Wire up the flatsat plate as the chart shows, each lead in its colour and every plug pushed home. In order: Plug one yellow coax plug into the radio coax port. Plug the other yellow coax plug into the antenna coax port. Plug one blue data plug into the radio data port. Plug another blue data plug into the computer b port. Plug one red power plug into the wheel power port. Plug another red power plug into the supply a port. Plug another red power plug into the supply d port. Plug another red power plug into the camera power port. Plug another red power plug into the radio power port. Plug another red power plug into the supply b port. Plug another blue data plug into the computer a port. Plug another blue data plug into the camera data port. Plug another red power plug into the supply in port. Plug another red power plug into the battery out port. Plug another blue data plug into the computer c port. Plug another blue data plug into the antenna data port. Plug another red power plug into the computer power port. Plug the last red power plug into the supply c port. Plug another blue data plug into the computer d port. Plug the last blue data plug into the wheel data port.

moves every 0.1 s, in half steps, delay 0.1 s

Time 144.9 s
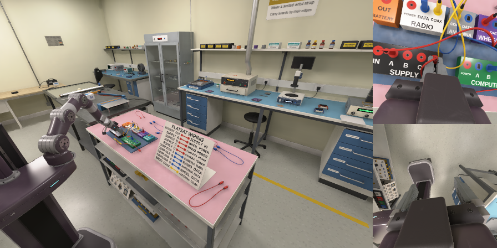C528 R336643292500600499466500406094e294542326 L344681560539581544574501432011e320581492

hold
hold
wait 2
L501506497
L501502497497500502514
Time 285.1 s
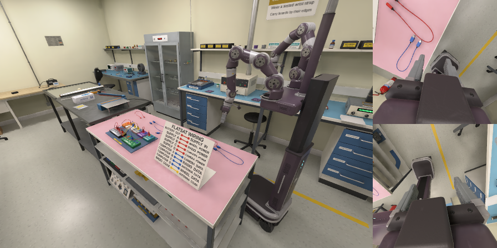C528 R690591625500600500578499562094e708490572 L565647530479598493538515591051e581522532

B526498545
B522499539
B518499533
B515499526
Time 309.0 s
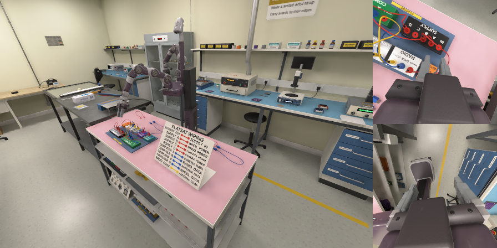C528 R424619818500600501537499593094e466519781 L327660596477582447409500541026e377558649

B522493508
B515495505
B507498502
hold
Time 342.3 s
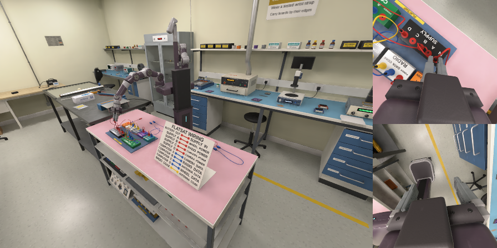C528 R472619833500600501581500559094e488519780 L320667583489582444402501522011e363579658

L500524504
L500512504
hold
hold
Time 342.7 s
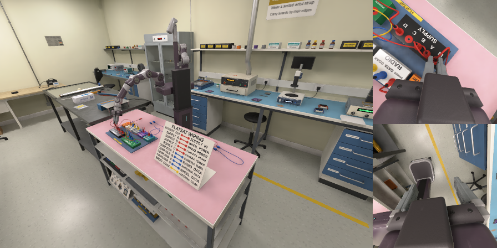C528 R472619833500600501581499559094e488519780 L319673583488582443402500522011e363584657

hold
hold
hold
L502498505
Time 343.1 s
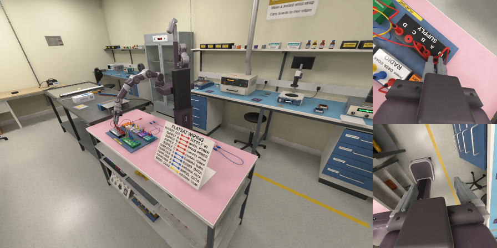C528 R472619833500600501581499559094e488519780 L319673583488582444402501522011e363584657

hold
hold
L501498503
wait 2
L498478499
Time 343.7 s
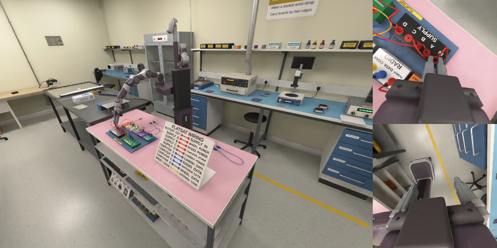C528 R472619833500600501581499559094e488519780 L319673583488582444402501522011e363584658

L495460496
L483462488
L474480485
L474506485
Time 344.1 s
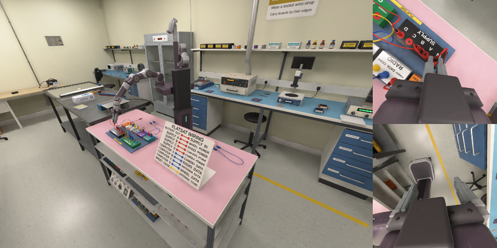C528 R472619833500600501581499559094e488519780 L318668582488582444402501522011e362581657

L482526486499500502500
L492538492
L500538500
L504528506
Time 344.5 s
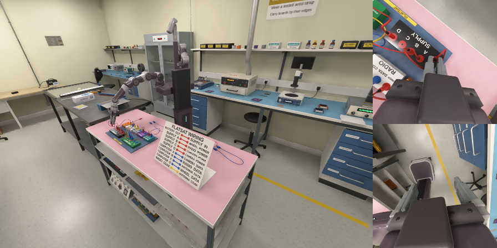C528 R472619833500600501581499559094e488519780 L314673579488582444402500521011e361590656

L507514509
L514504517
L521498522
L523496523
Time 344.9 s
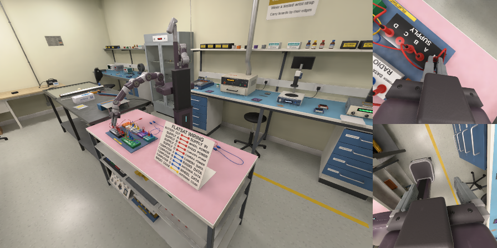C528 R472619833500600501581499559094e488519780 L315677581487582444402500522011e361592657

L517496520
hold
L503500503
hold
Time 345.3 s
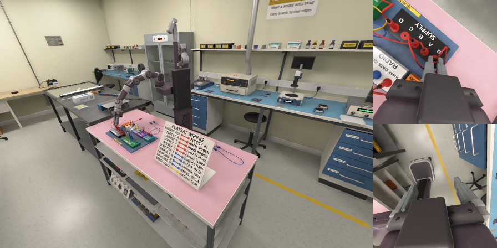C528 R472619833500600501581499559094e488519780 L318677584487582444402500522011e362587658

hold
hold
L501496503
hold
hold
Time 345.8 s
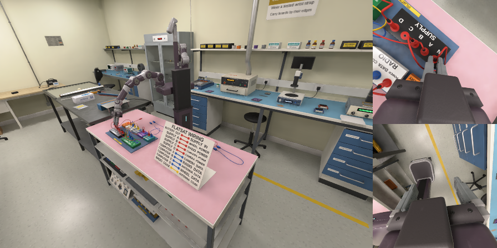C528 R472619833500600501581499559094e488519780 L318677584488582444402500522011e362588657

L501500503
L502502501
hold
hold
L501500503
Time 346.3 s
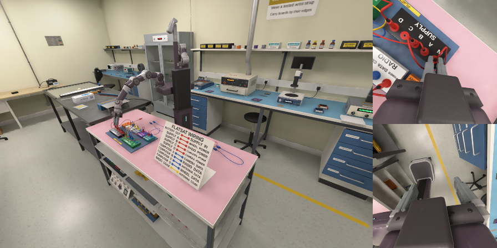C528 R472619833500600501581499559094e488519780 L318677584488582444402500522011e362588657

L501504503
L501508503
L501510503
hold
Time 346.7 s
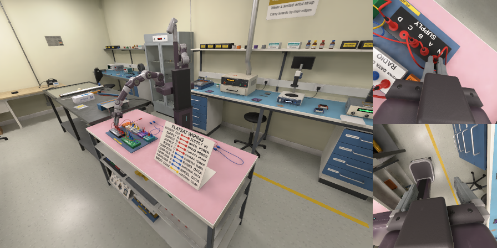C528 R472619833500600501581499559094e488519780 L318679584488582444402500522011e362589657

hold
hold
L501508503
L501512503
L501516503
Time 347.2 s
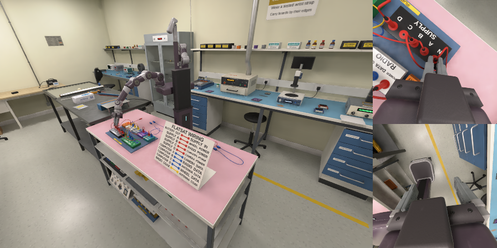C528 R472619833500600501581499559094e488519780 L318679584488581443402500522011e362590657

L501518503
L501518503
hold
hold
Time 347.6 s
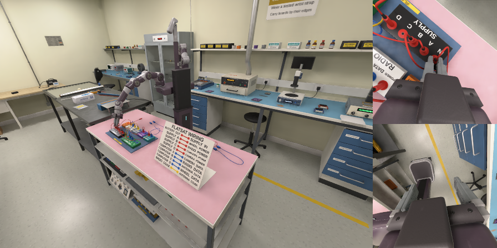C528 R472619833500600501581500559094e488519780 L318681584487581443402500521011e362592657

hold
L501514503
hold
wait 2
L501508503
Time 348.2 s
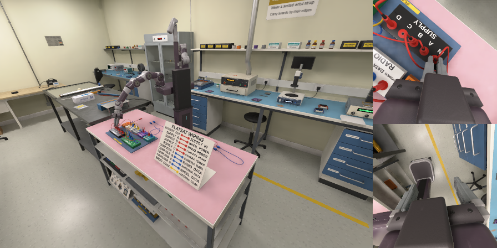C528 R472619833500600500581500559094e488519780 L318681584487581443402500521011e362592657

L501502503503502499514
L501502503503500499513
L501498503500500500500
hold
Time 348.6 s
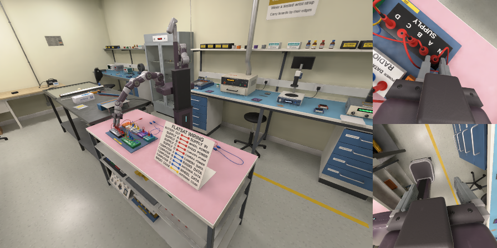C528 R471619833500600501581499559094e488519780 L318681583488582444402500522024e362592657

L502492505
L503486508e504494506
L504478515
L505464524
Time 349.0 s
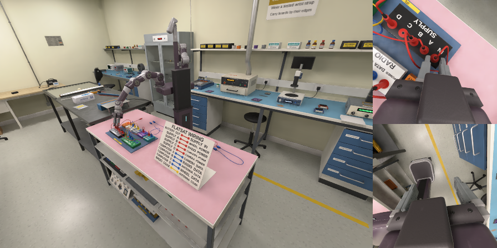C528 R472619833500600501581499559094e488519780 L318680585488582443402500522024e362591658

L507452534
L509444539
L511442541
L511442541
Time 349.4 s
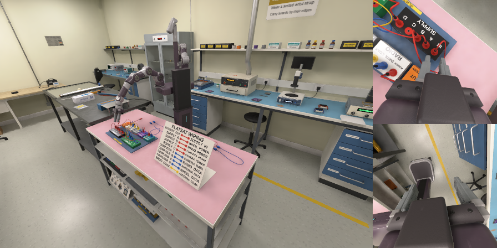C528 R472619833500600501581499559094e488519780 L320670591487581443403500522024e363580662

L510448537
L508460527
L507474518
L504486511
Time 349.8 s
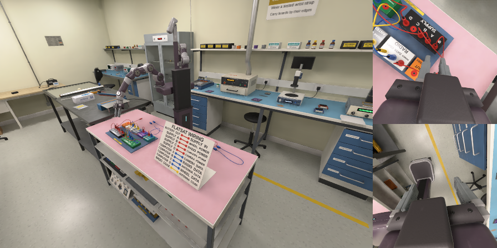C528 R472619833500600501581499559094e488519780 L321660598487581443402500522024e365568667

hold
hold
hold
B497501502
B488503507
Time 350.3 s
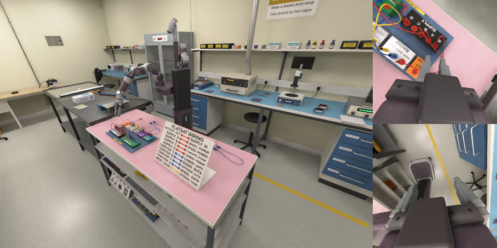C528 R472619833500600501581499559094e488519780 L321659599488582444402500522024e366566668

B476506514
B464510522
B453513528
B445514533
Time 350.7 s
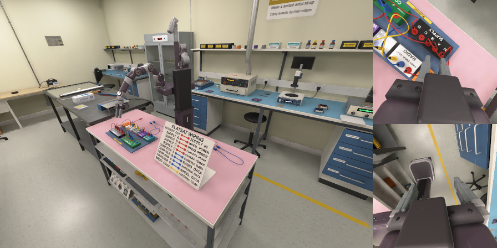C528 R471619826500600500579500562094e489519772 L330659586490581443402501518024e371566655

B440515536
B438515537
B439515537
B443514535
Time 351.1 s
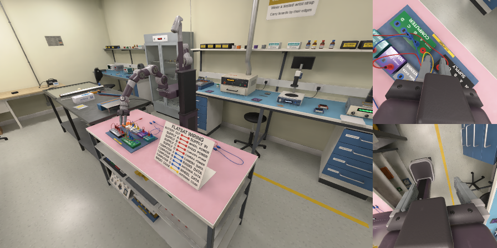C528 R471619801500600501572499570094e494519751 L355659548496582442400500508024e389566623

B450513531
B459511525
B470508518
B483505510
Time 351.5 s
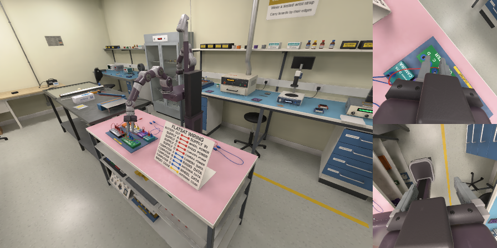C528 R473618780500600501565499576094e500519734 L381660518501582443400500499024e408566596

hold
hold
hold
hold
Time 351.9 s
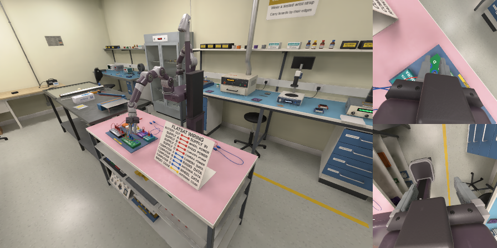C528 R473619777500600501564499577094e502519731 L386659513502582442400500497024e412566591

hold
hold
hold
hold
